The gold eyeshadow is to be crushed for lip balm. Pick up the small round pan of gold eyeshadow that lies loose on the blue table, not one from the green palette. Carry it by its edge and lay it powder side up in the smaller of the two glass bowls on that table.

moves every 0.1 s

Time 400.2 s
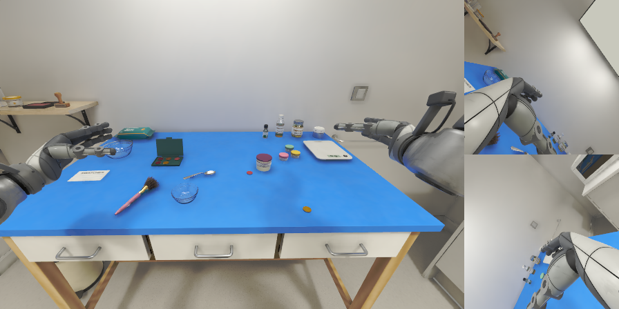C527 R581536365454508588588514545104t509490633i525612635m507613635r489613631e651552267 L424543359584494553554512416104t509510633i525388635m506387635r489387631e368615261

R500499499 L500499499
Ri499500500m500498500
Ri497500500m499479498r500489501
Ri494500500m498453484r499455493
Ri493500499m500443458r499438468
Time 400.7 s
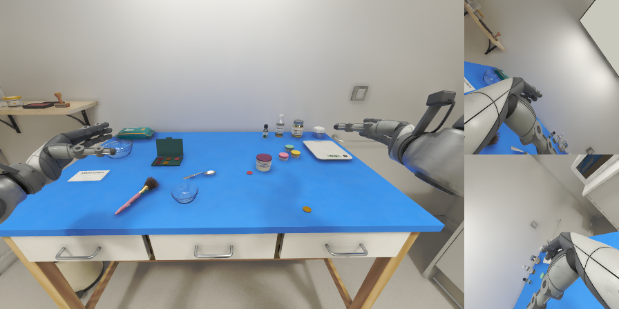C527 R581536365454508588588514545093t509490633i521612635m505586631r488593632e651552267 L424543359584494553554512416104t509510633i525388635m506387635r489387631e368615261

Rm501461455r500450443
Rm502485470r500479452
Rm501497488r501496479
Rm500499493r501500493
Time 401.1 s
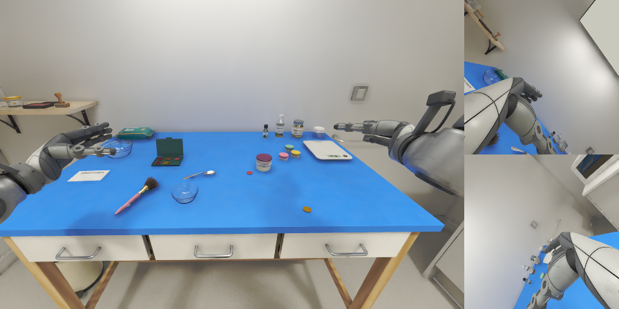C527 R581536365454508588588514545074t509490633i517612634m507547585r488543574e651552267 L424543359584494553553512416104t509510633i525388635m506387635r489387631e368615261

Rm500500495r501500497
hold
hold
hold
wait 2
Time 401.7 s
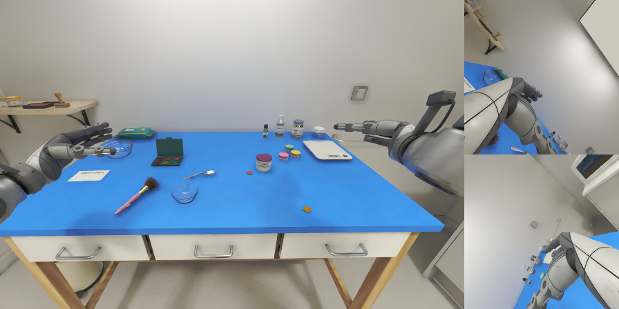C527 R581536365454508588588514545074t509490633i517612634m507547580r489543572e651552267 L424543359584494553553512416104t509510633i525388635m506387635r489387631e368615261

R499503497497498497500t500503501i499497501
R497507495494497494500t501506501i500490502
R495511494492495492500t501509500i500488501
R494513494490494491500t502510500i500488500
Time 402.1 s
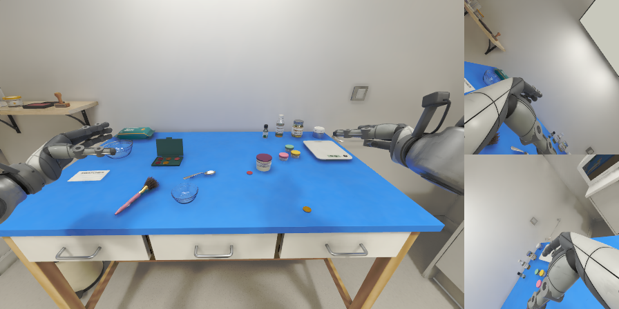C527 R579540363450520585587510548059t510498634i516600636m507547580r489543572e652549266 L424543359584494553553512416104t509510633i525388635m506387635r489387631e368615261

R494516494489493489500t502509500i500490500
R493517494488493489500t502510500i500490500
R493519494488493489500t502510500i500490500
R493520494488493489500t502510500i500490500
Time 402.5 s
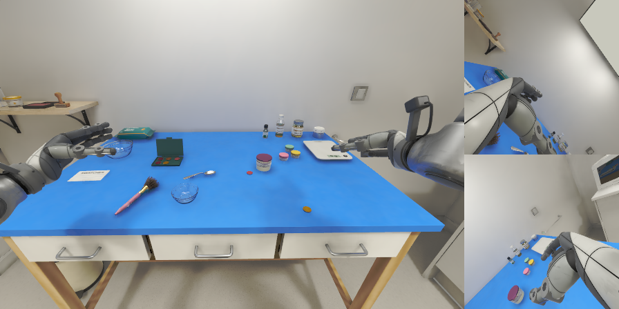C527 R576549361448542574583506556040t512511634i516587635m507547580r489543572e652546265 L424543359584494553553512416104t509510633i525388635m506387635r489387631e368615261

R493522494488493489500t502510500i500489500
R493523495488494489500t502510500i500489500
R493524495489494489500t501508500i500495500
R492525495489493489500t501507500i500496500
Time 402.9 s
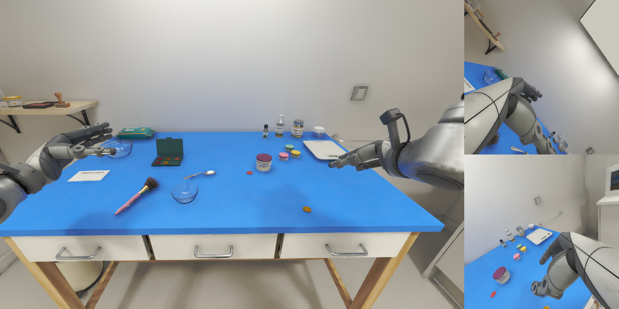C527 R573560358450562561578503562023t514522634i516577636m507547580r489543572e651547268 L424543359584494553554512416104t509510633i525388635m506387635r489387631e368615261

R492526496488493489500t499500500i500495499
R493528496488493488500t501511497i502483496m500500498r500500497
R494528497489493489500t500501500i499500500m500500501r500500499
R494528497489494490500t500501500i500502501m500500501r500500501
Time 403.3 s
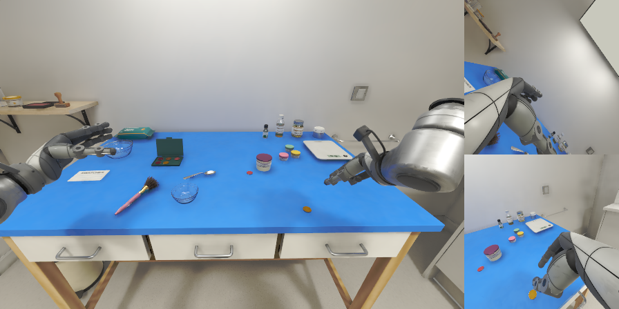C527 R570573357456578544572502570014t515528633i517569634m507547580r489543570e648550274 L424543359584494553554512416104t509510633i525388635m506387635r489387631e369615261

R494527497490495490500i499508502
R495524498491495491500t500500501
R496520498492496493500
R497515498494497495500
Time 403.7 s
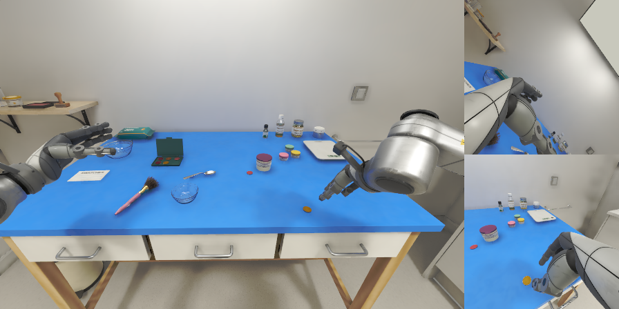C527 R568584355463588530567503574017t515527634i517574636m507547580r489543572e646553281 L424543359584494553554512416104t509510633i525388635m506387635r489387631e368615261

R499509498497498497500
R500503499499499498500
R500501499
hold
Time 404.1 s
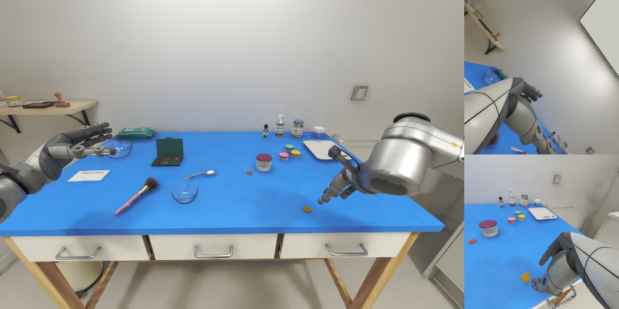C527 R568586355465589528566502575017t515527634i517574636m507547580r489543572e645554282 L424543359584494553553512416104t509510633i525388635m506387635r489387631e368615261

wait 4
R501498498
hold
hold
R500499498
hold
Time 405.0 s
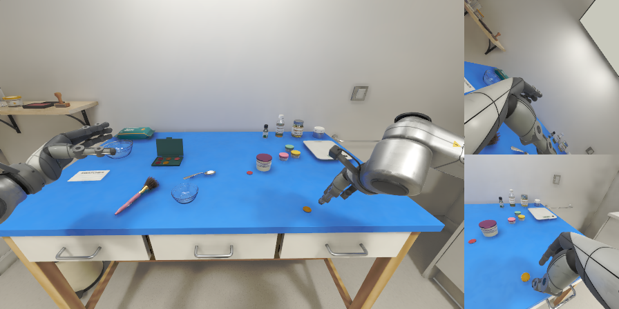C527 R568585355465589528566502575017t515527634i517574636m507547580r489543572e645554282 L424543359584494553553512416104t509510633i525388635m506387635r489387631e368615261

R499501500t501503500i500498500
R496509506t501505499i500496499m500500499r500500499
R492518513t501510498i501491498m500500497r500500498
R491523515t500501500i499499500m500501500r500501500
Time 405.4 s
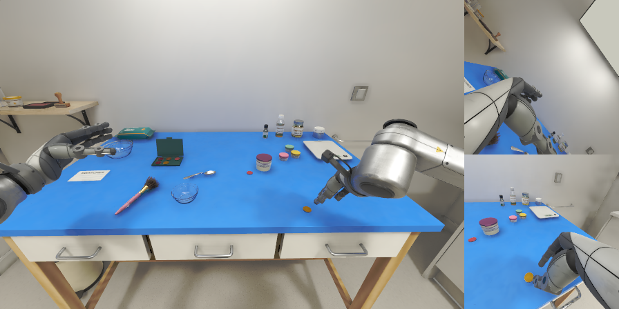C527 R566591359465590528566503575007t516534633i517568634m507547578r489543570e643557285 L424543359584494553554512416104t509510633i525388635m506387635r489387631e368615261

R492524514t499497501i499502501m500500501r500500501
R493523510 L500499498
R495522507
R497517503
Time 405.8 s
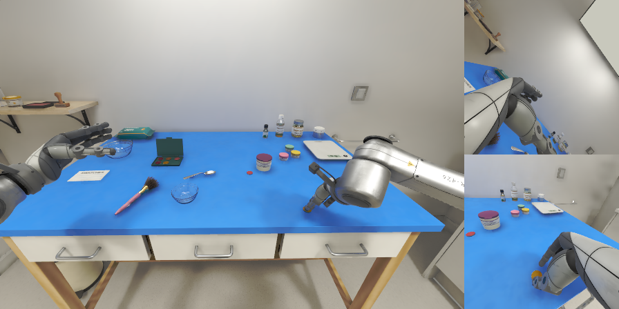C527 R563601363465590528566502575013t515530634i516571636m507547580r489543571e641564289 L424543359584494553554512416104t509510633i525388635m506387635r489387631e368615261

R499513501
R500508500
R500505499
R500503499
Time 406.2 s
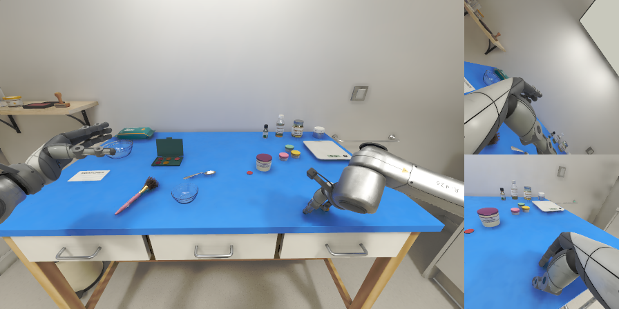C527 R563603364465589528566502575013t515530634i516571636m507547580r489543571e640566289 L424543359584494553553512416104t509510633i525388635m506387635r489387631e369615261

hold
hold
hold
R508494492t500497500i500503500
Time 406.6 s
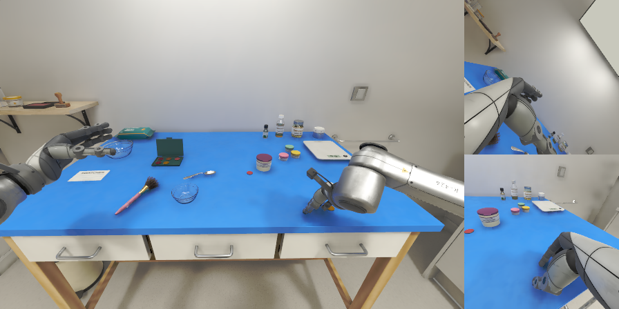C527 R563603364465589528566502575013t515530634i516571636m507547580r489543571e640566289 L424543359584494553553512416104t509510633i525388635m506387635r489387631e369615261

R515486484t500496500i500504500
R517479482
R516477483t500499500i500501500
R518473483
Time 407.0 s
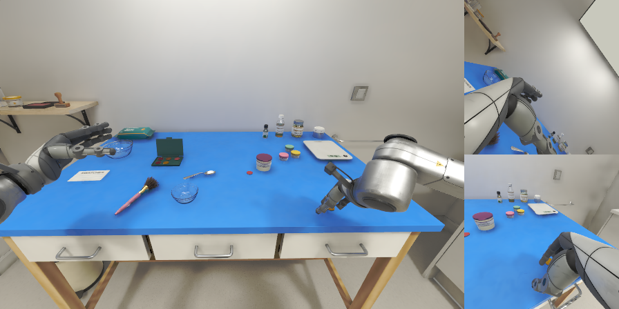C527 R570595356465589528566502575018t515526634i517575636m507547580r489543571e646559281 L424543359584494553553512416104t509510633i525388635m506387635r489387631e368615261

R520471481
R519477481
R516486484
R511494489
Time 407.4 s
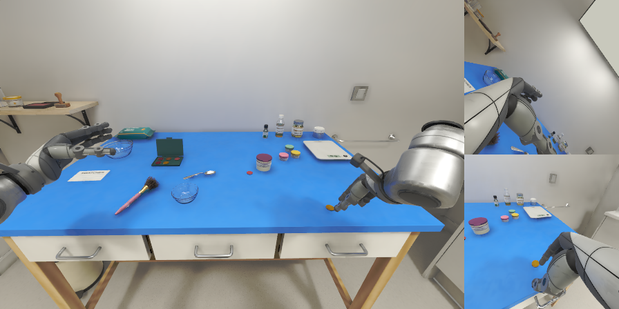C527 R578587350465589528566502575018t515526634i517575636m507547580r489543571e650549269 L424543359585494553553512416104t509510633i525388635m506387635r489387631e368615261

R506498494
hold
hold
hold
R503506510t501503500i500498500
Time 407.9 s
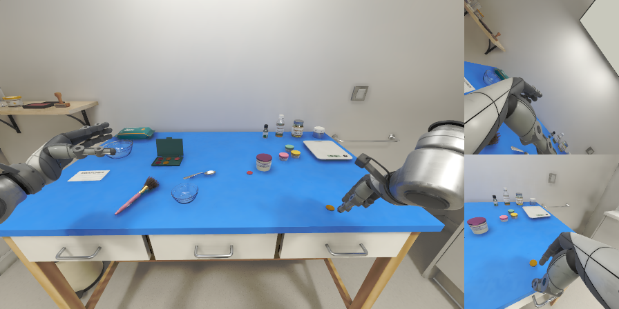C527 R579587349465589528566502575018t515526634i517575636m507547580r489543571e651547266 L424543359584494553553512416104t509510633i525388635m506387635r489387631e368615261

R505513521t500504499i500497499
R507520530t501511498i501490498m500500498r500500498
R508524532t500501500i500499500m500500501r500500499
R507524525t500506499i500495499m500500499r500500499
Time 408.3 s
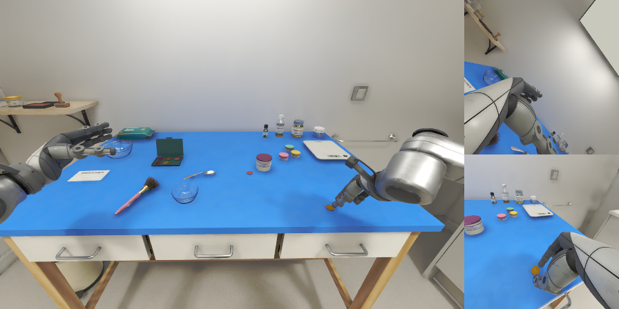C527 R581595360465590527566503575008t516534633i517568634m507547579r489543570e650554272 L424543359584494553554512416104t509510633i525388635m506387635r489387631e368615261

R504522516t499496501i499503501m500500501r500500501
R502517508
R501513503
R501508501
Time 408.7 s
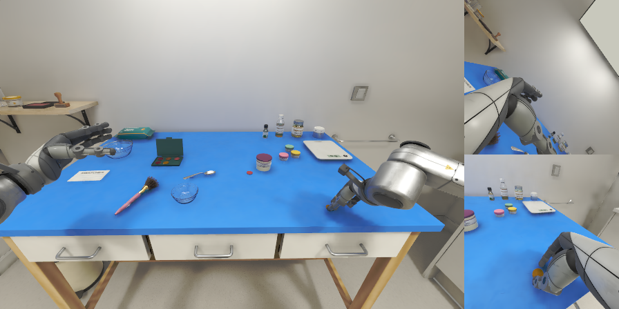C527 R583603365465589528566503575012t515530634i516571635m507547580r489543571e649559274 L424543359584494553553512416104t509510633i525388635m506387635r489387631e368615261

R500505499
hold
R500503499
Rt500499500
hold
R500502499t499498500i499502500
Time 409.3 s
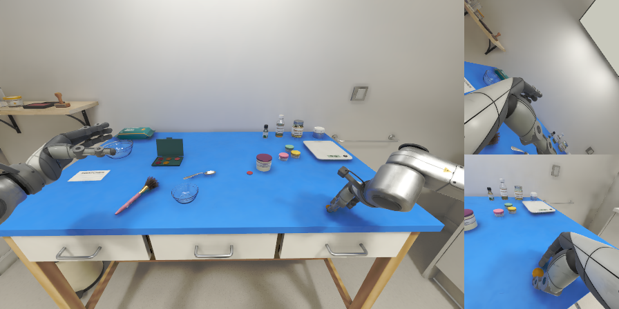C527 R583604366465589528566502575013t515530634i517571635m507547580r489543571e649560274 L424543359584494553553512416104t509510633i525388635m506387635r489387631e369615261

R500500500t499497500i499504500
R500497500t500501500i499500500
Rt501504500i500497500
R500499499
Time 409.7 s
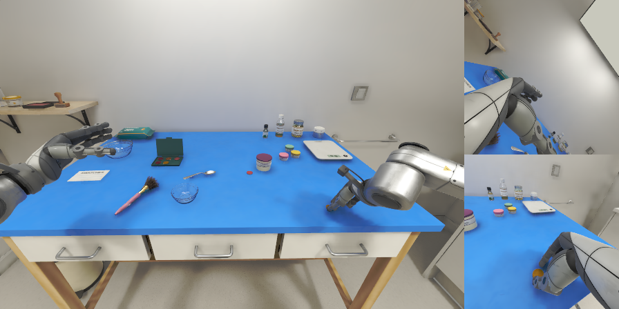C527 R583603366465589528566502575010t515532634i516570635m507547580r489543571e649559274 L424543359584494553553512416104t509510633i525388635m506387635r489387631e368615261

Rt501504500i501495500
Rt500503500i500496500
Rt500503500i500496500
Rt500503500i500496500
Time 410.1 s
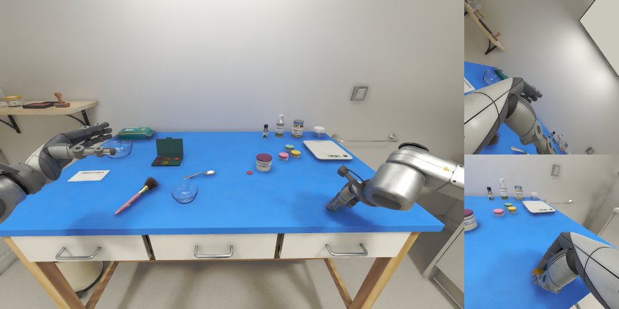C527 R583603366465589528566502575004t516536634i517565635m507547580r489543571e649560274 L424543359584494553553512416104t509510633i525388635m506387635r489387631e368615261

Rt500503500i500496500
Rt501503500i501495500
Rt501503500i501495500
Rt500499500i501495500
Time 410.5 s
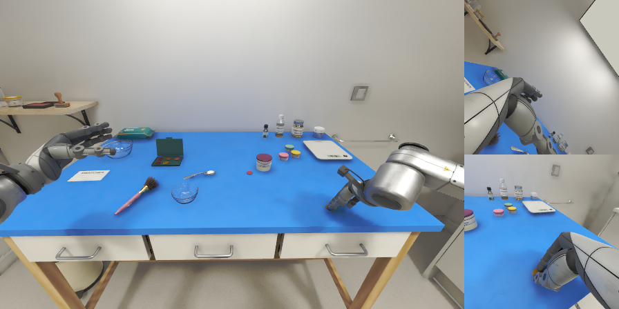C527 R583603366465589528566502575000t516538634i518561636m507547580r489543571e649560274 L424543359584494553553512416104t509510633i525388635m506387635r489387631e368615261

R500499499t500502499i500498499
R499498499t500506498i500495497m500500497r500500498
R499495499r500500497
R498491499t500505499i500496499m500500496r500500497
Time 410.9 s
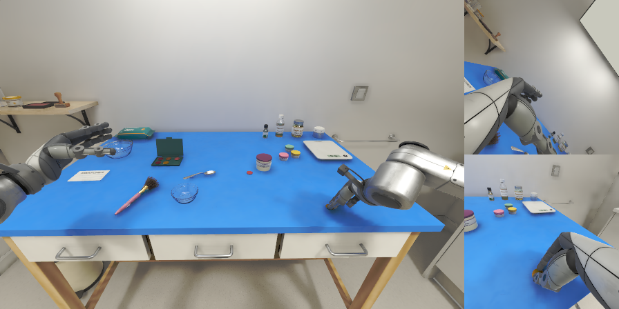C527 R582602366465589528566502575001t516537634i517560635m507547577r489544569e649559274 L424543359584494553553512416104t509510633i525388635m506387635r489387631e368615261

R495485499m500500497r500500497
R489480500500499500500m500500497r500501497
R478477502500496500500t500504499
R467476503500493500500
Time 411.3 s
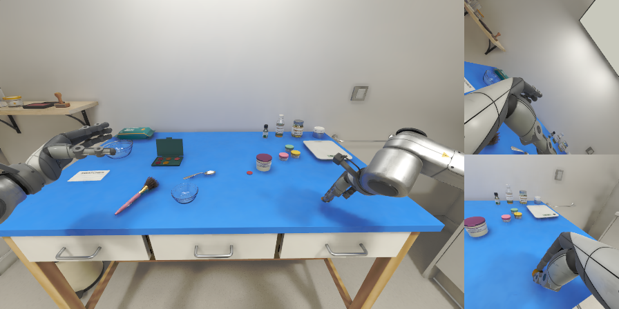C527 R576594366464589527564502577000t516537634i517560636m507547574r489544565e647558278 L424543359584494553554512416104t509510633i525388635m506387635r489387631e368615261

R457478504500490500500
R450481505501489500500
R447485505501489499500
R447488505501489499500
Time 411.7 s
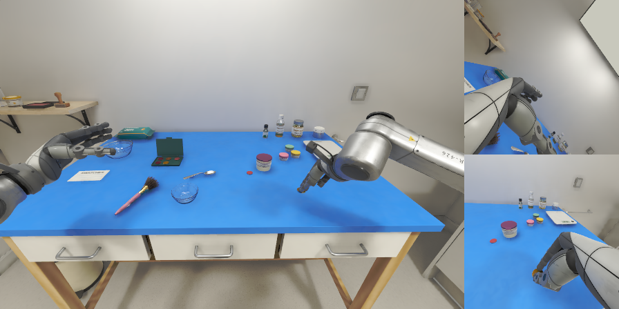C527 R555587368462590522551501586000t516537634i517560636m507547574r489544565e638559293 L424543359584494553554512416104t509510633i525388635m506387635r489387631e368615261

R446490505500489500500
R446492505500490500500
R446494504501491500500t501505499
R446496505501491500500i501495498m500500499r500500499
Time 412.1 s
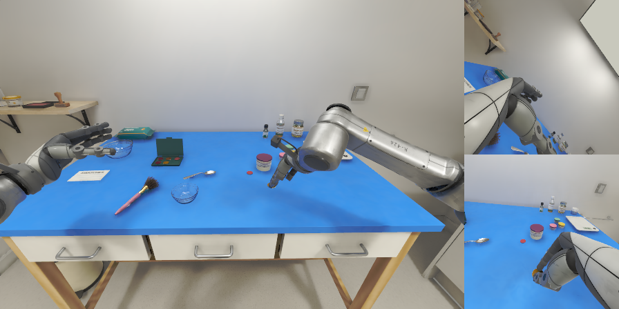C527 R532584371459590516538501592000t516537634i517560636m507547574r489544565e624561309 L424543359584494553554512416104t509510633i525388635m506387635r489387631e369615261

R446497505501491499500t500506498m500500498
R446498505501491499500e456504529
R446499505501492499500e457505526
R446500504500492499500r500501499e454503524
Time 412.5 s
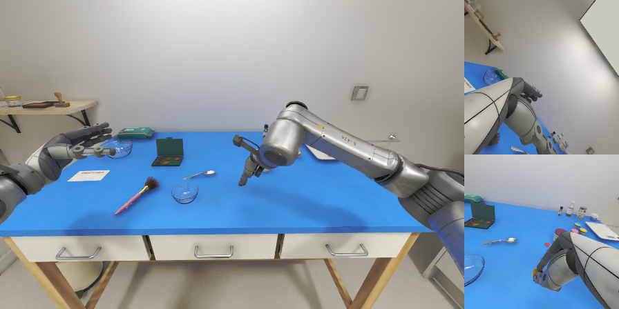C527 R508584373460591511526500597000t516537634i518561635m507547572r489545564e606562321 L424543359584494553554512416104t509510633i525388635m506387635r489387631e369615260

R446501505500491499500
R446503505501491499500
R446503505501491499500
R448504504501491498500
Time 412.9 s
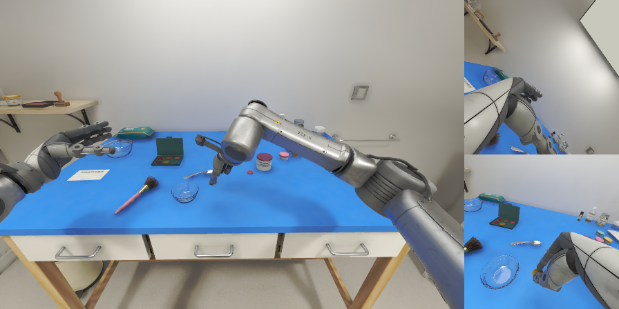C527 R485585376461592505513499599000t516537634i518561635m507547572r489545564e587560329 L424542358584494553554512416104t509510633i525388635m506387635r489387631e369615261

R451505505501491498500
R456505505501491498500e460504507
R466505503501493499500 Le502500500
R476504502501495499500
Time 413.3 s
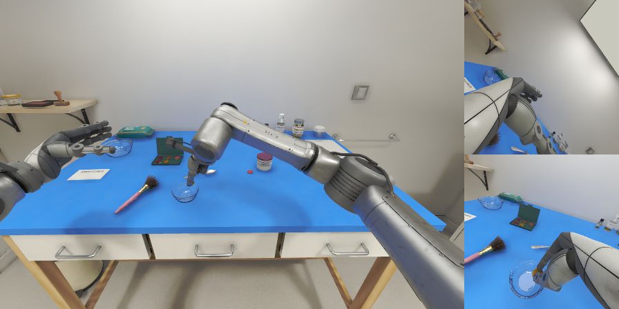C527 R468588377464593501501499600000t516537634i518561635m507547572r489545564e571560332 L425543358584494553554512416104t509510633i525388635m506387635r489387631e369615261

R487502501501497500500
R495502500
R499499500501499500500t500504499i500496499
Rr500499501
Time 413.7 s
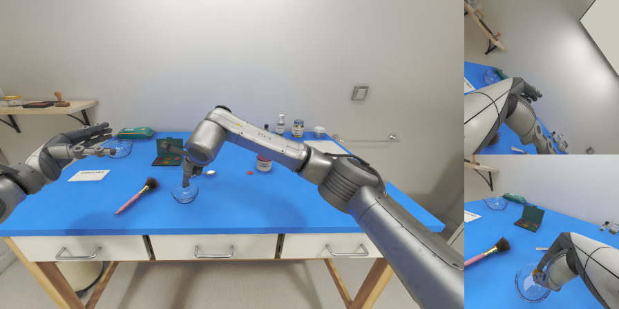C527 R464589378465594501498498600000t516537634i517561636m507547572r489545564e567560333 L425543358584494553554512416104t509510633i525388635m506387635r489387631e369615260

R501499499500500500500m500500501
hold
hold
R500501499500498497500
R498504499501497494500
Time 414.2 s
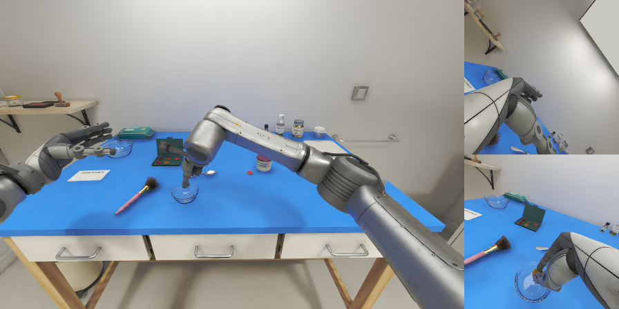C527 R464589378468595501497498600000t516537634i517560636m507547573r489544565e566560333 L425543358584494553553512416104t509510633i525388635m506387635r489387631e369615261

R496506499501495492500
R496507498501494490500
R497509499501494489500
R498511499501495490500
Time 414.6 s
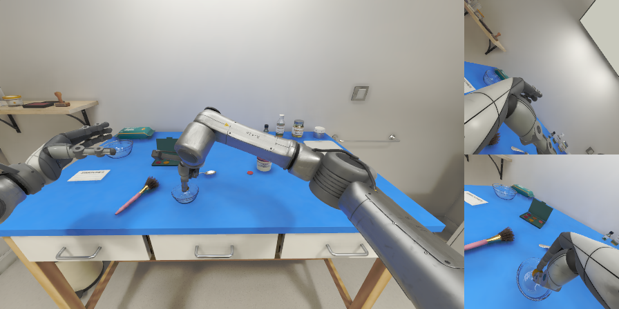C527 R463594378482598500488498599000t516537634i517560636m507547573r489544565e561557333 L425543358584494553554512416104t509510633i525388635m506387635r489387631e369615261

R498513499501496492500e490503500
R499514499501497495500e493508500
R501513499 Le500500500
R501511499
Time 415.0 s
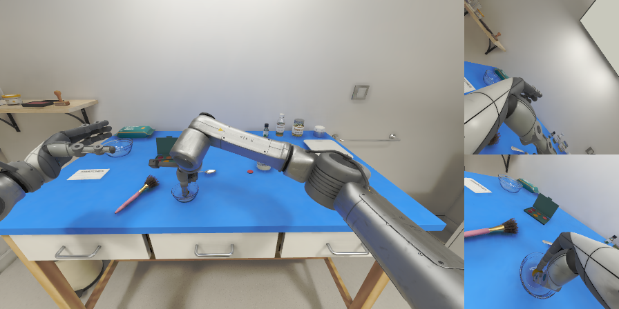C527 R463599378488599500485498599000t516537634i517560636m507547573r489544565e558558333 L425542358584494553554512416104t509510633i525388635m506387635r489387631e369615261

R501507498
R501506498
hold
hold
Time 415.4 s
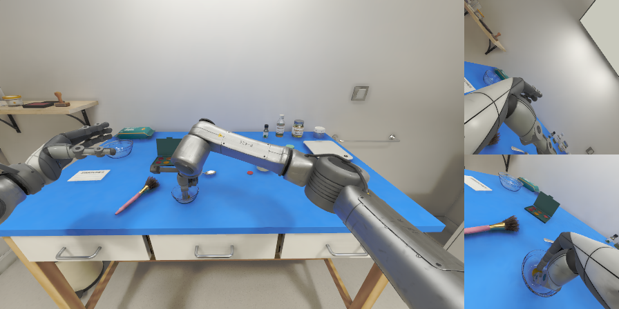C527 R463602378488599500485498599000t516537634i517560636m507547573r489544565e559560333 L425543358584494553554512416104t509510633i525388635m506387635r489387631e369615260

hold
hold
hold
hold
R502499500
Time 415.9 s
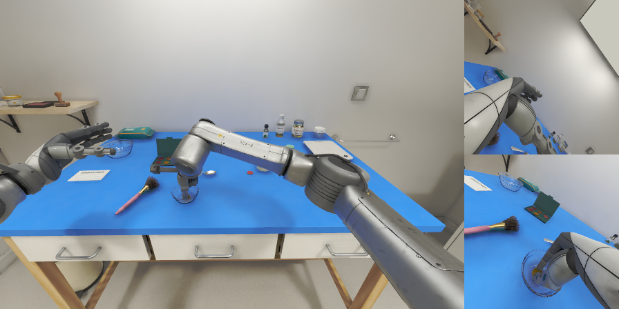C527 R463602378488599500485498599000t516537634i517560636m507547573r489544565e559560333 L425543358584494553553512416104t509510633i525388635m506387635r489387631e369615261

hold
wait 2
Ri500497499m500500501r500500501
Rt500501499i500500499m500500502r500499503
Rt500499500i500504500m500500502r500499506
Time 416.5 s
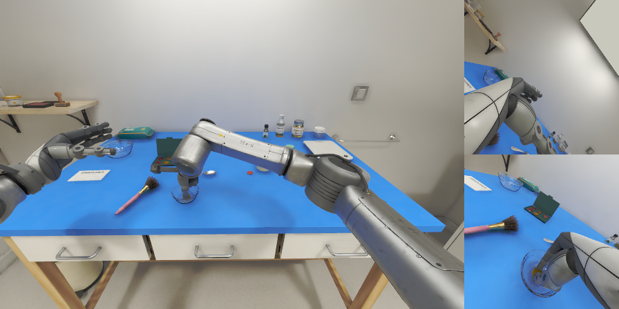C527 R463602378488599500485498599001t516537634i517561635m507547575r489544567e559560333 L425543358584494553553512416104t509510633i525388635m506387635r489387631e369615261

Rt500498500i500505500m500500502
Rm500500502r500500503
Ri499502500m500500502
R501496498m499500502
